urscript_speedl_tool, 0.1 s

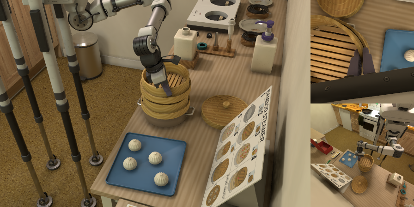R 29 783 1014, 37 93 4, 7 1 -100, 6. Base. Camera 972, -2 64 77, 100 3 0

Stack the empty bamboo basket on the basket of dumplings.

speedl(in_tool([-0.018, 0.005, 0.057, 0.00, 0.00, 0.00]), a=5)
rq_move(252)
set_base([0.000, 0.000, 0.00])
